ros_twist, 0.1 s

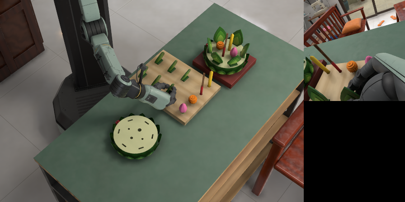R 540 264 70, -59 59 -55, 80 52 -30, 6, tips 19 40 149, 31 63 150, 8 65 150, -14 48 80. Base. Camera 1549 -83 1480, -56 15 -81, 27 96 -1

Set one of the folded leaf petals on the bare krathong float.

twist: {linear: {x: 0.001, y: 0.000, z: 0.061}, angular: {x: 0.00, y: 0.00, z: 0.00}}
gripper: {position: 0.000}
thumb: {thumb_x: 0.004, thumb_y: 0.044, thumb_z: -0.017}
index: {index_x: -0.003, index_y: -0.018, index_z: -0.010}
middle: {middle_x: 0.000, middle_y: -0.019, middle_z: -0.009}
ring: {ring_x: 0.000, ring_y: 0.000, ring_z: 0.000}
cmd_vel: {linear: {x: 0.000, y: 0.000}, angular: {z: 0.00}}
